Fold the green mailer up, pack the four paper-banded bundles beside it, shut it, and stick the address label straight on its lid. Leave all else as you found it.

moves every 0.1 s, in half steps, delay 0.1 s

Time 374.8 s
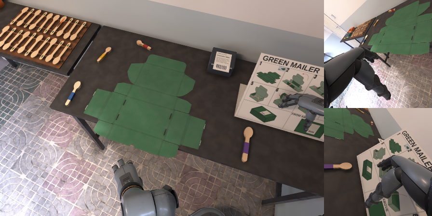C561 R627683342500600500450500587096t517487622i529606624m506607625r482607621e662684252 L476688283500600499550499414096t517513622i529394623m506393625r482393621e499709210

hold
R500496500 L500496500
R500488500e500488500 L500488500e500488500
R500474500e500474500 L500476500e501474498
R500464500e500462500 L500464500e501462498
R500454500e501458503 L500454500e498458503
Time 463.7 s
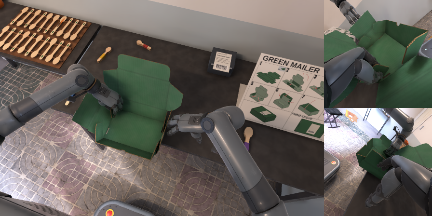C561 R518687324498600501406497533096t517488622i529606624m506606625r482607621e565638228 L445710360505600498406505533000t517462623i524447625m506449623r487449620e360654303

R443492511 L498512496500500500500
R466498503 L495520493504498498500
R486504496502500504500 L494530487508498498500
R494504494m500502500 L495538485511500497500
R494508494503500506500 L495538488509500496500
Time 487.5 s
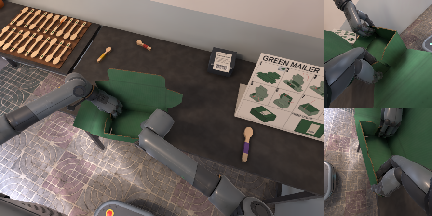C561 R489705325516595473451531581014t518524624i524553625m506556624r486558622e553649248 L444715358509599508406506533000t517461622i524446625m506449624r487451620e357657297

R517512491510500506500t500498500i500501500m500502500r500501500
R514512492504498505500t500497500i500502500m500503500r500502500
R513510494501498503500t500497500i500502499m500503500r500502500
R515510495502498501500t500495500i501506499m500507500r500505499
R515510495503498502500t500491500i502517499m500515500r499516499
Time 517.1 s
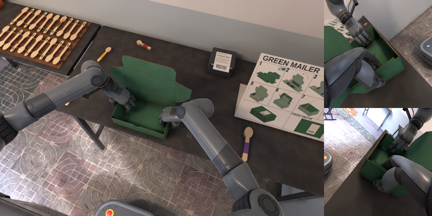C561 R506712344499600501406499533003t517540622i525559624m506560623r486561620e555642252 L454711364496600502405495531033t516480624i526431624m506429624r486433621e370653308

Rr499498500 Lt501496499i500498501
Rr499498499
Rr499498499 Lt500497500m500499500
Lt501490499i500503499m500501500
Rr499499500 L499508497498500499500t502482497i499508498m500503499r500502499
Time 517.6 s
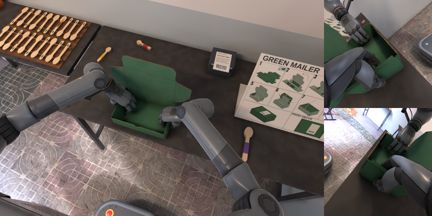C561 R506712344499600500406499533003t517540622i525559624m506560623r486561620e555642252 L454714364493600502405493531036t516481623i526429625m506428624r486433621e371654308

Rr499499500 L495508497t502481496m500504499
Rr499499500 L495508497499500497500t502481496i499508498m500504499r500502499
Rr499498499 L497506498497500494500t502482495i499508498m500504499r500501500
Rr499498499 L497504498495500485500t503483496i499508498
Rr499498500 L495504497493500480500t503483496i499508498m500503500
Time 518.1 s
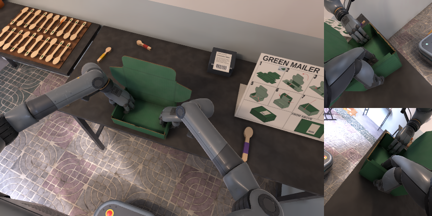C561 R506712344500600500406499533003t517540622i525559624m506560623r486561620e555642252 L452714364497600501405497531020t516472622i525437623m506433623r486435620e369654307

Rr499499500 L494502499492500477500t503483496m500503500r500501500
Rr499499500 L496502500492500477500t503483495i499507498m500504500
Rr499498499 L498502499493500480500t503483495i499508498m500504499r500501500
Rr499498499 L499500497495500481500t502484495i499508498m500504499r500502500
Rr499498500 L499500497495500481500t502483494i499508497m500504499e530500515
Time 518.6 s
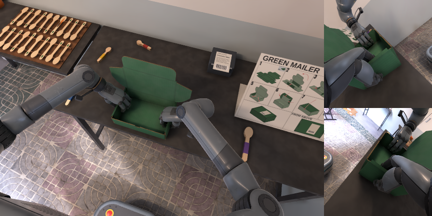C561 R506712344500600500406500533003t517540622i525559624m506560623r486561620e555642252 L451714365514599496406515531008t516464621i525443622m506438623r486436620e368656305

Rr499499500 L501500498493500480500t503482494i499510497m500504500r500502500
Rr499498500 L501500498492500482500t503481493i499511496m500503500r500502500
Rr499498499 L501500498496500484500t503480492i499513495m500504499
Rr499498499 L502500497t504478491i499515494m500506498r500502500
Rr499498499 Li499516494r500502499
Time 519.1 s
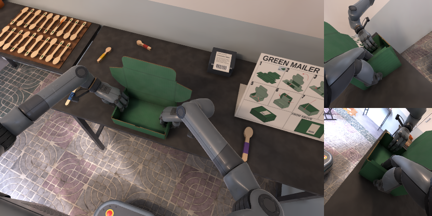C561 R506712344500600500406500533003t517540622i525559624m506560623r486561620e555642252 L450714365530595491410531529005t516463621i525442623m506441623r486439620e367658303

Rr499498500 Lt504477490m500507497r500503499
Rr499498500 Lt504475489i499516493
Rr499498500
Rr499498499 Lt505473488i499517493m500507497
Rr499497499
Rr499498499 Lt505472487i499518492m500508496
Rr499498499 L504500498501502503500t505471486
Rr499498499 L505502496504502514500
Rr499498500 L507504495506500522500t506470485i498519491m500509495r500503499
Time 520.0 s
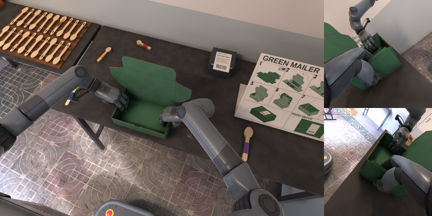C561 R506712344500600500406499533003t517540622i525559624m506560623r486561620e555642252 L450714365528596491409529530004t516462622i524443624m506442623r486441620e367657304

Rr499499500 L507506495508500526500
Rr499498499 L507508495509500528500
Rr499498499 L507508495509500528500
Rr499498499 L507510495507500525500
Rr499498500 L505510496504500514500
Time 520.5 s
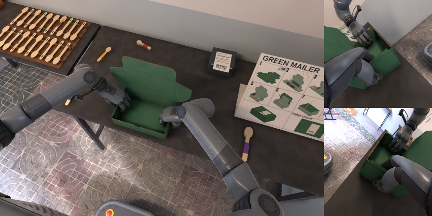C561 R506712344500600501406499533003t517540622i525559624m506560623r486561620e555642252 L451714365506600498405506531003t516463622i524444623m506443622r486442619e367655306

Rr499498500
Rr499498500 Lt506468484i499516492m500507497r500500501
Rr499498499
R500514496497500494500r499497499 L502510497501500505500
R498516496494500483500r499498499 L505512496504500516500i499516493r500503499
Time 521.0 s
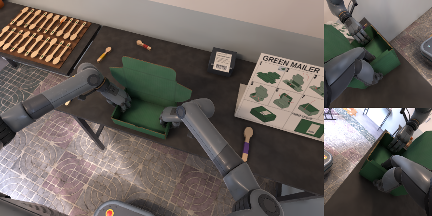C561 R506712344500600500406500533003t517540622i525559624m506560623r486561620e555642252 L451714365500600500405500531003t516464622i524444623m506444621r486442620e368654307

R497516498492500474500r499498499 L507512495507500527500
R495518497489500471500r499498499 L507512495508500530500
R495518497488500468500i499485494m500493498r499499500e462490559 L507514495508500530500
R497520498488500468500t507533482r498500500e459490559 L507514495510500531500
R498520496492500474500r498500500 L506514497507500527500i499514494m500505498r500501500
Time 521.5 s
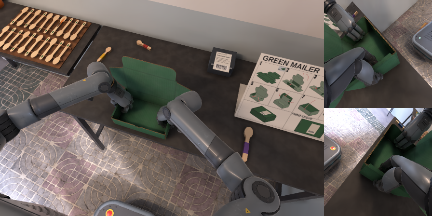C561 R506712344524597493409525532004t517538622i524558623m506559623r486560619e553638259 L451714364477597508408475530004t516465623i524446622m506445621r487445619e372651311

R500518496495500485500t504533482m500493498r500498500 L504514498503500515500
hold
Li499512495
Rt505534482r500497499 L502512497501500505500
hold
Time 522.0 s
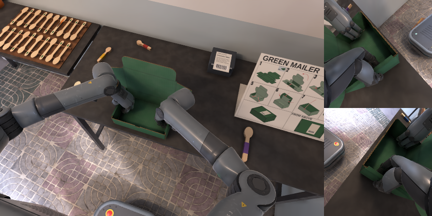C561 R505713344531595491411532532004t516537622i524557622m506559623r486559620e551637262 L451714364470595510410468529004t516466623i524446622m506445620r487445619e375651312

hold
Rt503522491i500492498m500496499r500498500 Lt503478492i500507498m500503499
Rt500504499i500499500m500499500r500499500 Lt500496499i500501500m500501500
Rt500499500i500501500m500501500r500501500 Lt500501500i500499500m500499500r500499500
Rt500499500i500502500m500502500r500502500 Lt500501500i500498500m500498500r500498500
Rt500499500i500502500m500503500r500503500 Lt500500499i500498500m500497500r500497500
Rt500498500i500502500m500503500r500503500 Lt500501499i500498500m500497500r500497500
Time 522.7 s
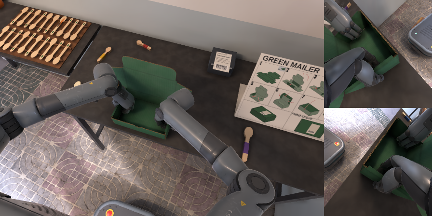C561 R505714344531594490411533531009t516534623i525559623m506560623r486560620e551637263 L452715364468594510410467529009t516469623i524444622m506444620r487444619e375651312

Rt500492500i501507501m500507501r499507500 Lt500506500i501492501m500492502r499491501
Rt501490500i501510501m500509501r499507501 Lt501506501i501489502m500492503r499491501
Ri501512502m500507502r500504501 Lt501505501i501488502m500493503r499492501
Rt500497501i501512502m500506502 Li501491502
Rt500500501i501512502m500505502 L497502498m500497502
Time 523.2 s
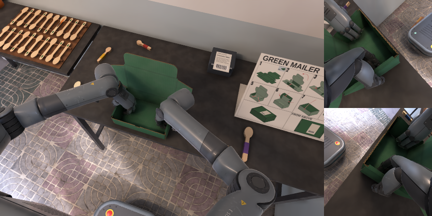C561 R506714344532594490411534531025t517525623i525565623m506567623r486568620e551637263 L452715364467594511411466529026t517476623i525433624m506434623r486434620e375651312

Ri501512502r500501500 Lt500499500
R498506496500498504500t500501500m500505502 L495504497498500496500t500498500
R502502497504498516500i501512502 L493502496494500483500
R505498496507496527500i501511502 L494500494491498472500e501502498
R508494493508496530500r500499500 L494496494490498469500i500499500
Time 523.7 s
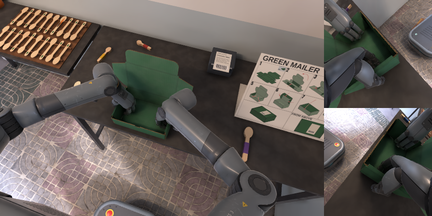C561 R506713344527596491409528531030t517525624i526572624m506572625r485569621e552637261 L452715364473596509409471530029t517475624i526429625m506431625r486432621e373651311

R509480496509498528500i500503501m500497499 L491484495492498470500i500503500
R507456495509498528500i499493500m500495499r500498500 L493458496493500473500i500504499
R503434495506500522500i499489499r500497500 L492436498495500481500m500502499
R502424497502500508500m500496499 L495424497i500503499
R500434496499500497500r500499500 L498434496499500502500i500503500
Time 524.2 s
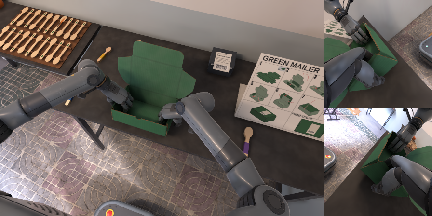C561 R507702344502600499405502530029t517525624i526571625m506570625r486568621e558635253 L451704363498600501405498530028t517475624i526430625m506431625r486432621e364650308

R499464497i500497499 L499464497501500503500
R501490498i500497499r500501500 Li500503500
Ri500496499
Rm500501500 Li500504499
hold
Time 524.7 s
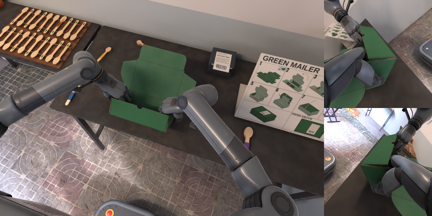C561 R507695344503600499405504530027t517525624i526570625m506568624r486568621e559633253 L451698363497600501405497530027t517475624i526431625m506432625r486432621e364648309

R512500484504500500500i500496500 L489500496504500498500
R526498471508500502500 L479498492506500494500
R530502469510502503500m500499500 L478502490507500492500
R524512475508502502500i500495499m500499500 L482512492
R517524487e490510513 L485524498504500498500
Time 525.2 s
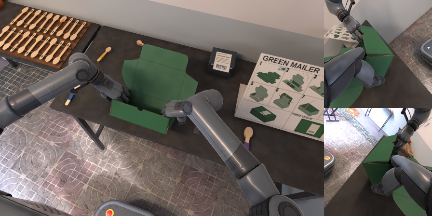C561 R510695341502600503405501530028t517525624i526570625m506570625r485569621e562633247 L449697362501600504405500531028t517475624i526431625m506430625r485430621e360649307

R515532495i499492498m500496499r500497499 L489532503i499506499m500504499
R512528495i499491498m500495499 L489528503m500505499r500505500
Ri499490498m500494499r500496499 Li499508498m500506499
Ri499490498m500493499r500495499 Lr501506499
Ri499489497 Li499509498m500507498r501507499
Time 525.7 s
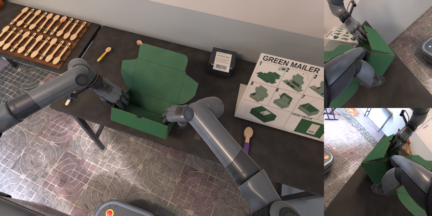C561 R511699339501600505405499530030t517525624i526572625m506571625r485571621e562634245 L449702362503600505405501532030t517475624i526429625m506428625r485428622e360650305

Ri499488497m500492498 Li499509498m500507498
R514512496r500495499 L490512506i499510498m500508498r501507499
R514520496i499488497m500492498r500495499 L490518506r501507498
R514524496i499488497 L488524505m500508498r501507498
R514526496i499488497r500495500 L488524505i499509498
R509520496i499488497m500492498 L491518504i499509498r501506499
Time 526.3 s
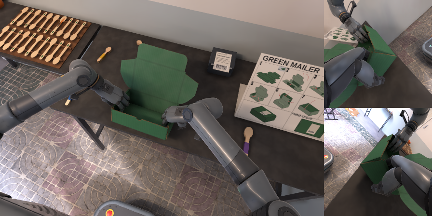C561 R510701340500600506405499530028t517525624i526570625m506569625r485569621e561635246 L449704361503600505405502532027t517475624i526431625m506431624r485431621e360651305

R506512497i499488497 L494512503m500507499
R504508498 L497508501
R504506498 L500506500
R501506498m500496499r500499499 L501506498
R498504499 L501504498499498502500
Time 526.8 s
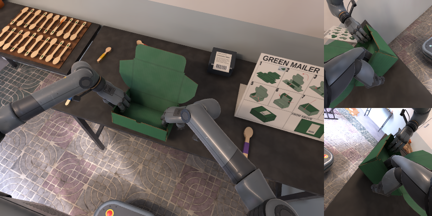C561 R509703340501600505405499530023t517525624i525565624m506565624r486565621e561636246 L450705361503600505405501531024t517475624i525435624m506434624r486434620e361652305

R498502499i499494498m500499500r500502500 L504504498i500503499m500502500r500501500
R497502498i500496499r500503501 L504502498i500502499m500501500
R495502497i500498499m500502501r500503501 L505502496i500500499m500499500r500498500
R494500499i500499500m500504501 L506500494i500499500m500498500r500496501
Ri500501500m500504501 L505500496i500498500m500497500
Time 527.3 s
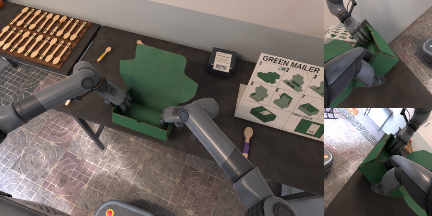C561 R508704341501600505405500531021t517525624i525562623m506564624r486567621e560637247 L452706361502600505405500531022t517475624i525437623m506436624r486436620e362652305

R499500497i500502500 Li500498501m500497500
Ri500502500 Lr500499500
Ri500501500m500501500 Li500499501
Ri500501500
hold
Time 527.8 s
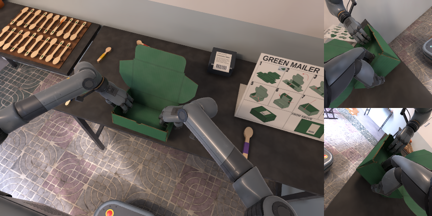C561 R507704341501600505405500531025t517525624i525566624m506568625r486568621e560637248 L452706361502600505405500531026t517474624i525432625m506432624r486432621e363652306

R500500496i500500501 L498500496
R500498496 L496500495
L496500495
R500500496 Li500502499
hold
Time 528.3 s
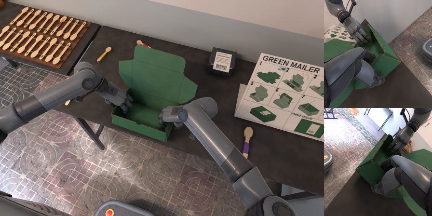C561 R507703341501600505405500531027t517525624i526569625m506568625r486568621e560637248 L452706360502600505405500531026t517475624i525431625m506432624r486432621e362652305

Ri500497499
R500494496 L498494496
R500476496 L498476496
R502460497 L498462496i500502500
R502454497 L498456496
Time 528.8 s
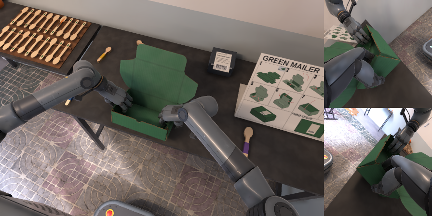C561 R507700341501600505405500531026t517525624i525568625m506568625r486568621e560636247 L452702361502600505405500531026t517475624i525431624m506432624r486432621e362652306

R502460497 L498464496
R499480497 L499482497
Li500503499
hold
R502500497
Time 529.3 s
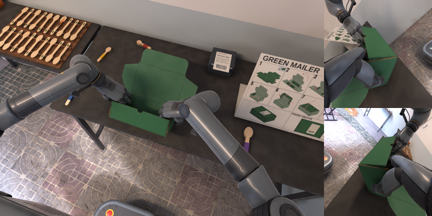C561 R507694341501600505405500531026t517525624i525568625m506568625r486568621e562633247 L452696360502600505405500531026t517475624i525432625m506432624r486432621e361650307

R506500490 L492500498
R518502476500502500500 L479502497502502501500
R528506468500504500500i500497499 L471506495502504501500i500503500
R526512471 L473514494
R519522479501502498500e494506510 L479520497m500502500
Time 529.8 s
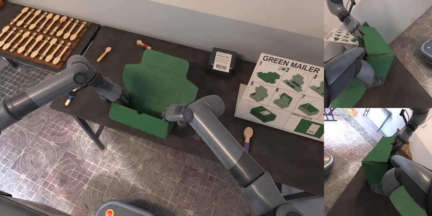C561 R510694337501600505405499532029t517525624i526572625m506571625r485570622e564632243 L449697360502600505406500533029t517475624i526430625m506429625r485429622e359649306

R517534487i499492498m500495499 L483532502i499506499
R517538494i499490498r500495499 L485538505m500505500r500505499
Ri499489498m500492498 L489530507i499508498m500506499r501506499
R517518498i499488498m500491498r501493499 Li499510498m500508499r501507499
Ri499487498m500491498r501493499 Li499511498m500509498r501508499
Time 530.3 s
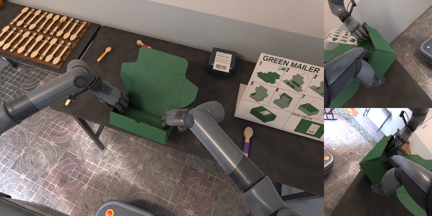C561 R511699335500600506405499532031t517525624i526573625m506573625r485572621e564633241 L448701359503600505406501533031t517475624i526428625m506427626r485427622e358651304

Ri499486497m500490498r501492498 Li499511498m500509498r501509498
R515512495i499486497m500490498 L485512505i499512497m500510497r501509498
R516516496i499485497m500489498r501492498 L487516506i499513497m500511497r501510498
R517522494i499485497 L487520506m500511497r501510498
R516526496i499485496m500489497r501492499 L485524505i499513497m500511497r501510498
